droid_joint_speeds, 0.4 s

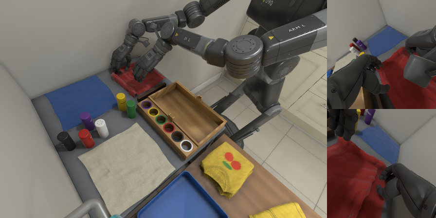R joints 39 18 -21 53 40 -52 -22, 613 -242 15, -1 0 -100, 92 39 -1, 23, tips 17 36 121, 20 70 124, 4 78 124, -13 77 122, -28 79 110. L joints 64 -5 -91 63 28 -73 100, 535 -111 83, 4 -16 -99, -95 -31 1, 60, tips 15 -9 125, 21 -84 125, 4 -84 125, -13 -85 122, -27 -87 109. Torso joints 399. Base. Camera 675 500 608, -25 -57 -78, -95 30 8

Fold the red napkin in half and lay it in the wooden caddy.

[0.00, 0.00, 0.00, 0.00, 0.00, 0.00, 0.00, 0.62, -0.005, -0.064, 0.021, 0.001, 0.026, 0.008, 0.002, 0.001, 0.006, 0.000, -0.005, 0.000, 0.000, -0.008, 0.000, 0.00, -0.04, 0.00, -0.05, 0.02, -0.03, -0.02, 0.37, 0.000, 0.000, 0.000, 0.000, 0.000, 0.000, 0.000, 0.000, 0.000, 0.000, 0.000, 0.000, 0.000, 0.000, 0.000, 0.000, 0.000, 0.000, 0.000]
